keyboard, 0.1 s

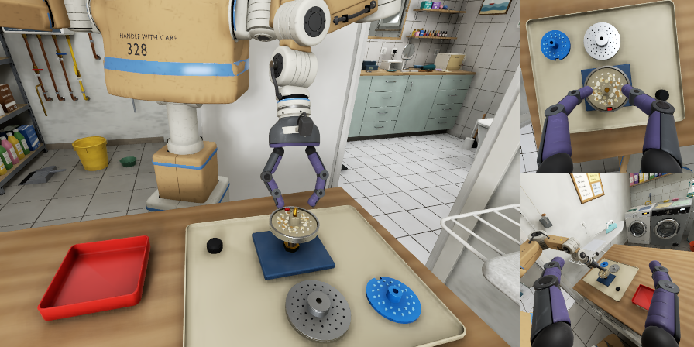R -332 -110 529, 80 20 -57, -60 31 -73, 126, tips 0 -74 146, 0 74 147. L 74 266 397, 6 91 -42, -99 0 -14, 44, tips 0 30 146, 0 -31 147. Base. Camera 398, 1 47 88, 100 -3 0

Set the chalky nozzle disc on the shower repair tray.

L> f9 x8 thumb 0 -2 0 index 0 2 0
